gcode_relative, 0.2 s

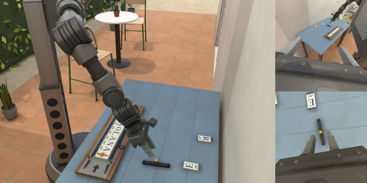R 316 -761 87, 46 -20 -87, -40 -92 0, 34. L 340 257 495, 16 -93 -33, -98 -11 -17, 110. Camera 102 -1443 798, 19 83 -53, 97 -23 0

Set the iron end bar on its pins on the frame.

T1 G91 G1 X14.5 Y-2.9 Z-6.8 A0.0 B-0.1 C0.4 S33.8
